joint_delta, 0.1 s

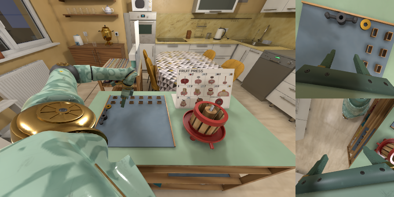R joints 132 59 -94 115 -112 133 -170, 390 -271 378, 0 0 -100, 0 100 0, 110. L joints 70 87 -77 97 -134 115 114, 327 555 107, -31 11 -94, 61 78 -11, 58. Torso joints 308. Base. Head 50 40. Camera 133 65 563, 49 59 -64, 76 -64 0

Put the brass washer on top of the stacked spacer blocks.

R500500500500500500500500 L472525489443515460512500 B500500500
